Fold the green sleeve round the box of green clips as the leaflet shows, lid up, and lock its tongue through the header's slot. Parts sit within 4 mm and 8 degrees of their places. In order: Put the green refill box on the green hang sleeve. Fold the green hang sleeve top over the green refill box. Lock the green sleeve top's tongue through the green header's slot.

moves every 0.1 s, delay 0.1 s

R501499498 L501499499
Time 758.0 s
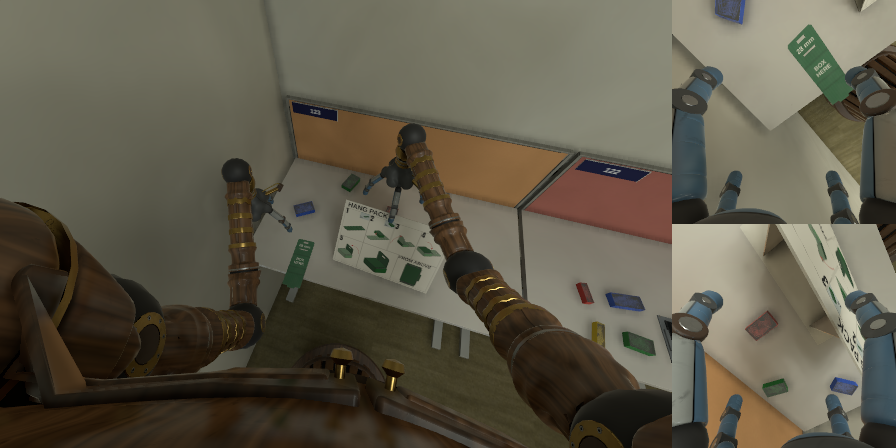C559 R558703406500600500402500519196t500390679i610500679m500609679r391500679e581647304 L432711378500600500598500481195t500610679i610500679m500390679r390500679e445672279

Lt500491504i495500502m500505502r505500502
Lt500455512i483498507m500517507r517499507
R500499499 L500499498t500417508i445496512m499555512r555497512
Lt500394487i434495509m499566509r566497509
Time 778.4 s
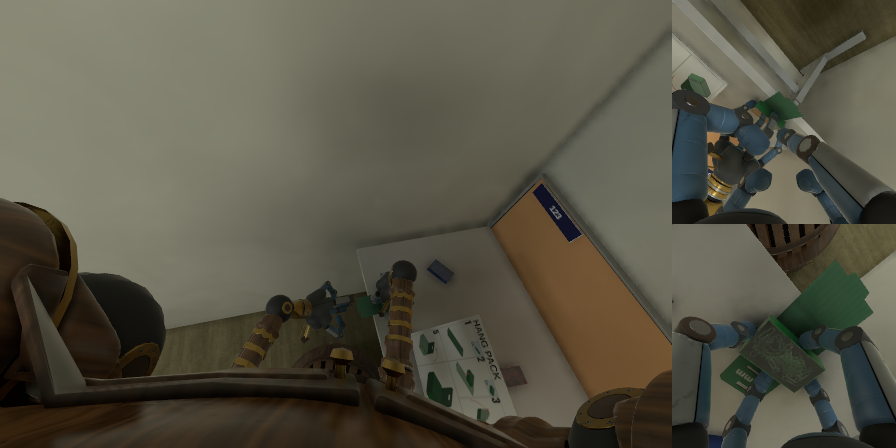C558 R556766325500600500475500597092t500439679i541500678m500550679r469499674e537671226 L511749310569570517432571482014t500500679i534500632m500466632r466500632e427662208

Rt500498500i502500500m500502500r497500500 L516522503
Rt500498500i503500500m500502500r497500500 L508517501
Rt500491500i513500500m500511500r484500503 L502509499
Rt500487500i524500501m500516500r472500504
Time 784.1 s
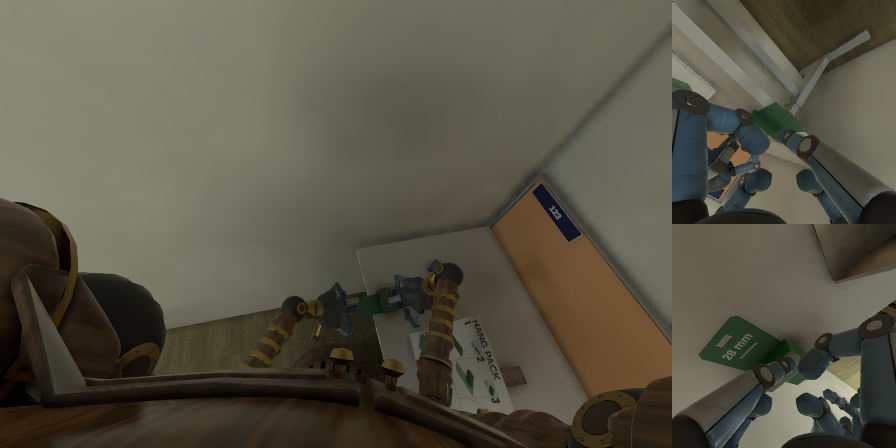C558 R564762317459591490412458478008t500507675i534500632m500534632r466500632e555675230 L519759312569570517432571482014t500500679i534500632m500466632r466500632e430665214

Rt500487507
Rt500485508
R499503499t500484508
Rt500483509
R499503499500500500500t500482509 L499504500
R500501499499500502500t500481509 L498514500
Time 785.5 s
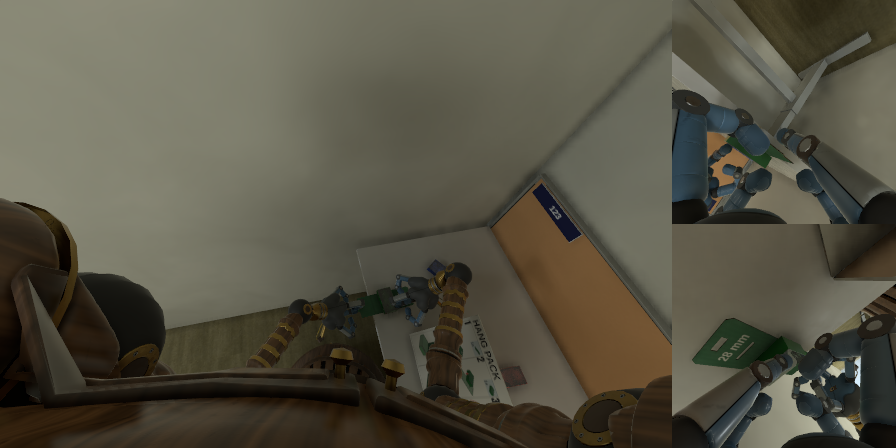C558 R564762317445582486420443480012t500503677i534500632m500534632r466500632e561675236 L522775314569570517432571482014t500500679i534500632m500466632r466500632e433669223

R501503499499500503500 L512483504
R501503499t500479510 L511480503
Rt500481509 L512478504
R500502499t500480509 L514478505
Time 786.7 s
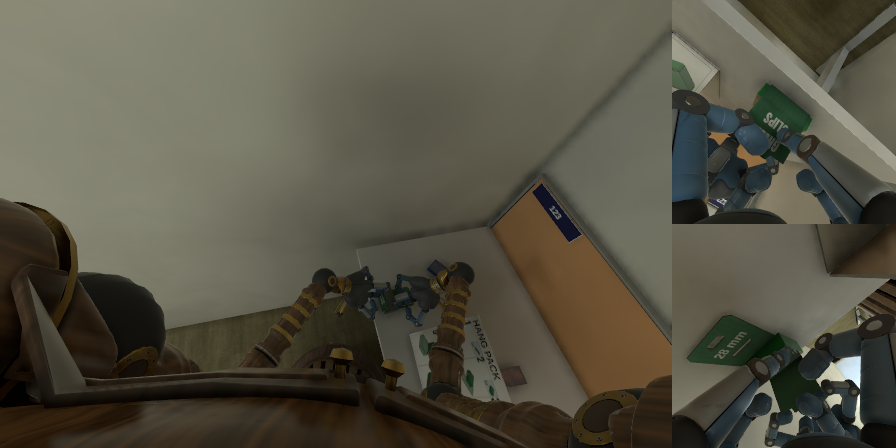C558 R564760317441580485423439481018t500497680i534500632m500534632r466500632e563675237 L544756326571570503430571497014t500500679i534500632m500466632r466500632e440673239

R498501498502500493500t500485506 L514500509500508500500
R497501497502500491500t500484506 L512500507500506500500
R496501497502500491500t500486506 L509500503500504500500
R497502498501500494500t500486506 L504500501
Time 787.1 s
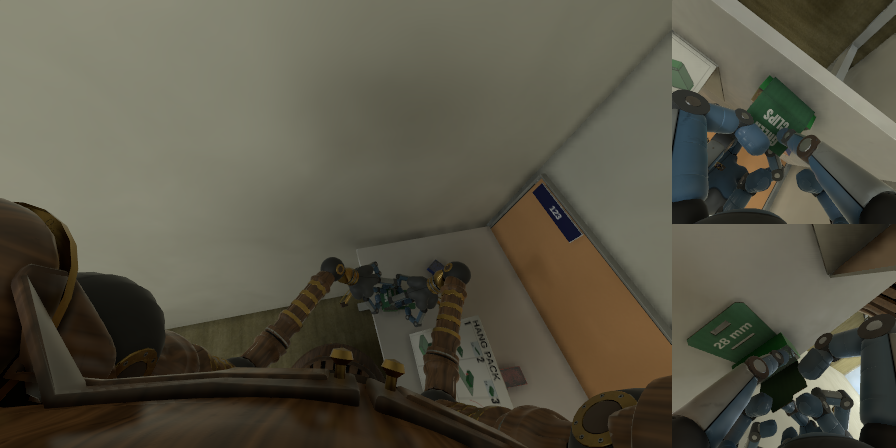C558 R563760317450586487417448479020t500495680i534500632m500534632r466500632e559675233 L550756329571570496430571505014t500500679i534500632m500466632r466500632e444675249

R498503498 L501500499
Rt500490504
hold
Rt500490505
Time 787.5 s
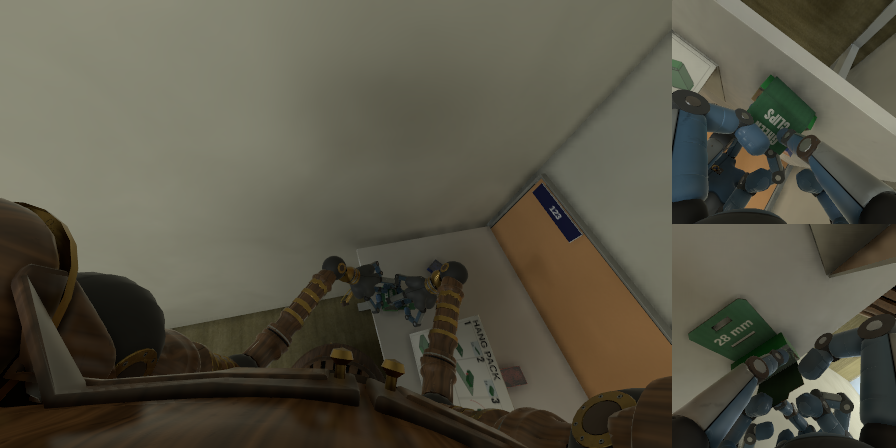C558 R563760317453587488415451479020t500495681i534500632m500534632r466500632e557675232 L551756330571571495430571505014t500500679i534500632m500466632r466500632e445675251

hold
Rt500492504
Rt500491504
hold
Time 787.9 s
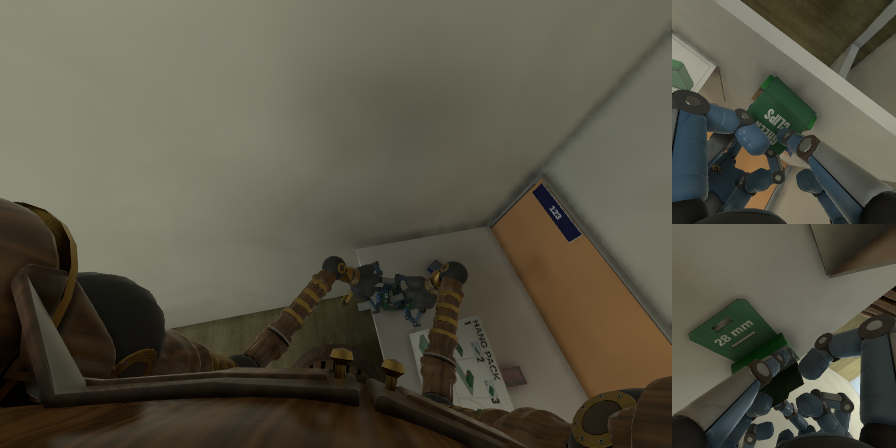C558 R563760317453587488415451479018t500497681i534500632m500534632r466500632e557675232 L551756330571571495430571505014t500500679i534500632m500466632r466500632e445675251

Rt500491504
Rt500492504
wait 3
Rt500492503
Rt500493503
R499503499500502501500t500495502 L501498500500501500500
R499503500500504503500t500496502 L502495500500503500500
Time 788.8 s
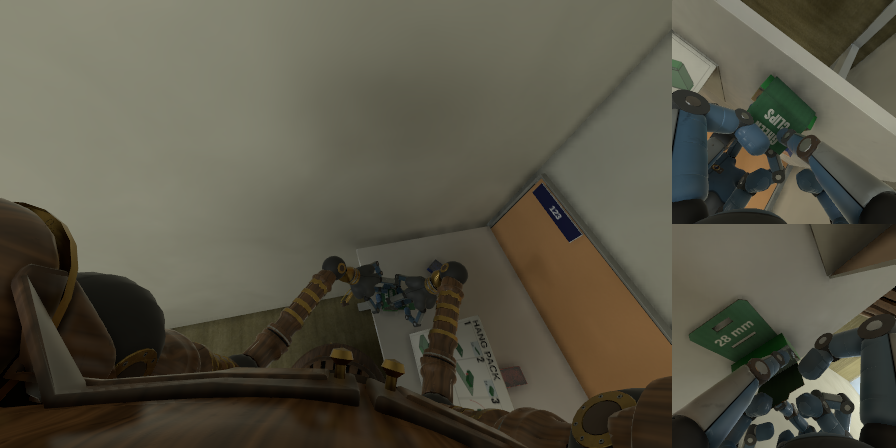C558 R563760317453587488415452479018t500497680i534500632m500534632r466500632e557675232 L551756330571571495430571505014t500500679i534500632m500466632r466500632e445675250

R500502501499507504500t500496502 L503493501500504500500
R501502503499509505500t500496502 L505493502500505500500
R501502503500510506500t500496502 L505494501500506500500
R502501503500510506500t500496502 L505496501500507500500
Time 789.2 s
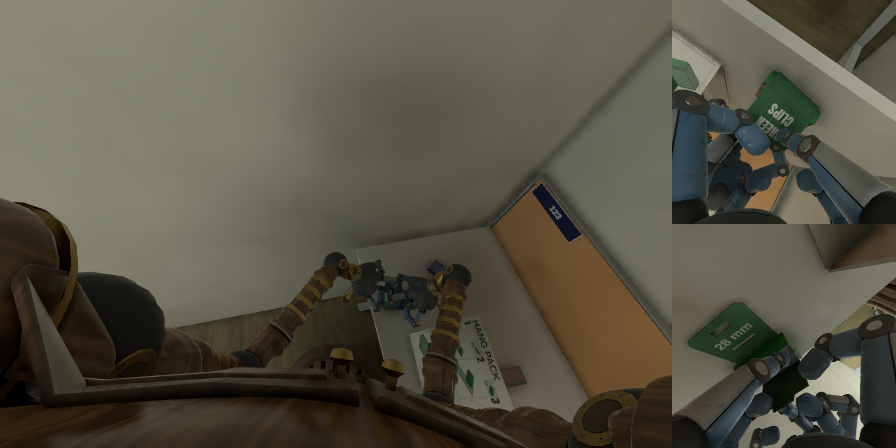C558 R563761318447584492416446488016t500499679i534500632m500534632r466500632e557675232 L552753330570571491430571509014t500500679i534500632m500466632r466500632e447675253

R501501502500507504500 L505499502500507500500
R500501500500503502500 L504501503500506500500
Rt500497502 L504503503500506500500
L503505502500506500500
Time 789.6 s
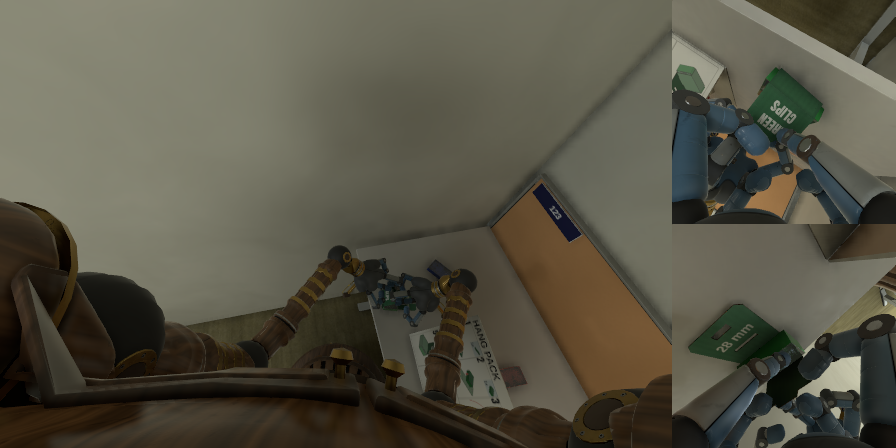C558 R564761319441581497419441496016t500499679i534500632m500534632r466500632e558675233 L555753331569571484431571516014t500500679i534500632m500466632r466500632e449675259

L502505502500505500500t500501501
L500505501500505500500
L499504500
Lt500502501
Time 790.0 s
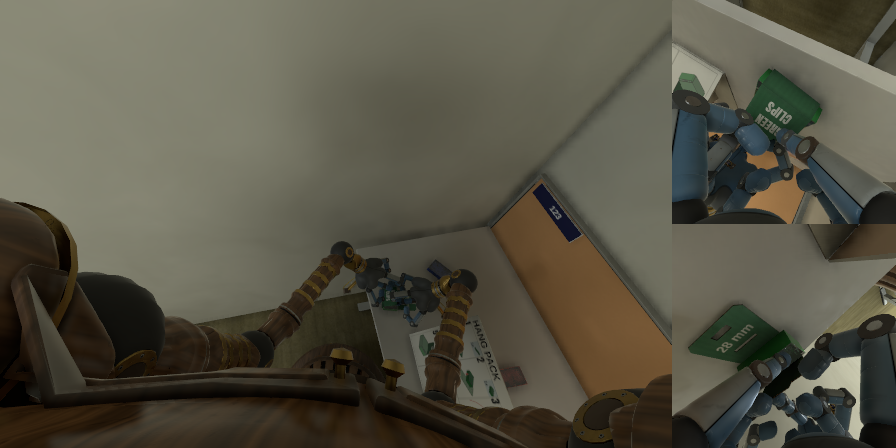C558 R564761319441581497419441496015t500500679i534500632m500534632r466500632e558675232 L556755332568570478433571522013t500499679i534500632m500466632r466500632e452675264

L500500499
Lt500503501
hold
Lt500501501
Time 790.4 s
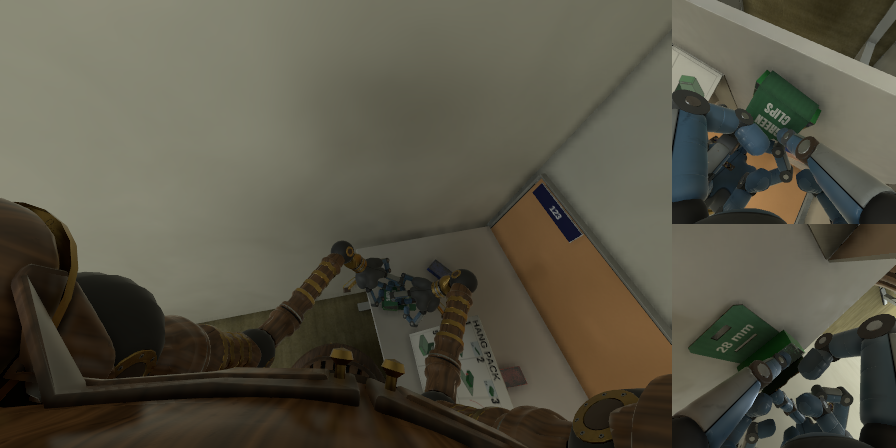C558 R564761319441581497419441496015t500500679i534500632m500534632r466500632e558675232 L556756332567571478433571522014t500500679i534500632m500466632r466500632e452675265

R501501500500501499500 L501499500500503500500
R503502500500502498500 L503499501500507500500
R505502500500502498500 L504499501500506500500
R506501500500502497500t500495502 L504499501t500501500
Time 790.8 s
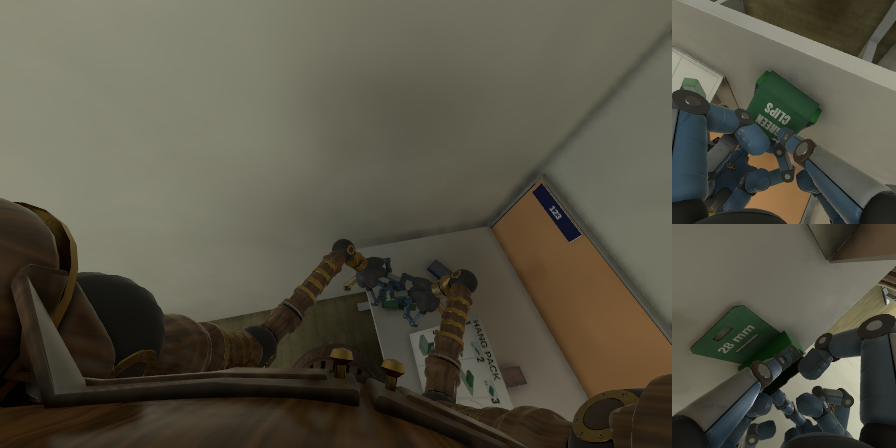C558 R565761319442581498419442497014t500501678i534500632m500534632r466500632e558675232 L556756332566571475434571525015t500501680i534500632m500466632r466500632e454674268

R506500501500502496500t500494503 L503500500
R506499500500503496500t500493503 L502502500
R506500500500503495500t500493503 L501503500t500501499
R505501502500502495500t500493503 L501503500t500500499
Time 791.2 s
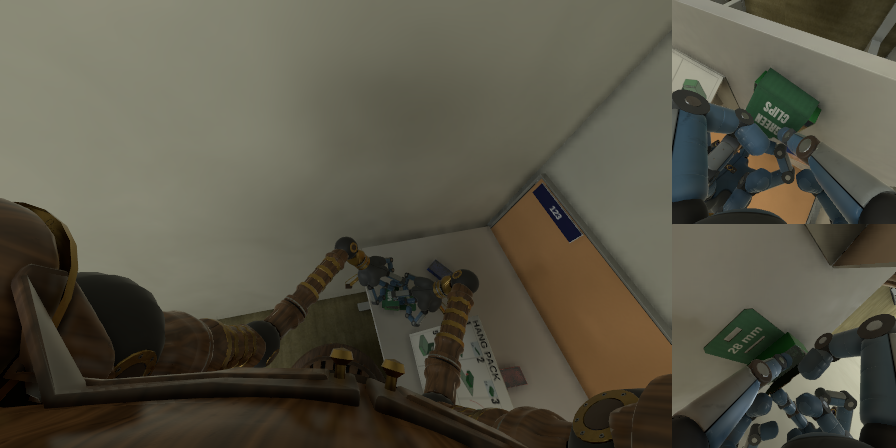C559 R567761319446584500416446500014t500501678i534500632m500534632r466500632e557675231 L558756332566571473435571527015t500501679i534500632m500466632r466500632e455674270

R504504502500502496500t500494503 L500504499
R503508501500502497500t500495503e496500502 L500505499
R501510501500502497500 L499505499t500499500
R500512502500501497500 L499504499t500499500
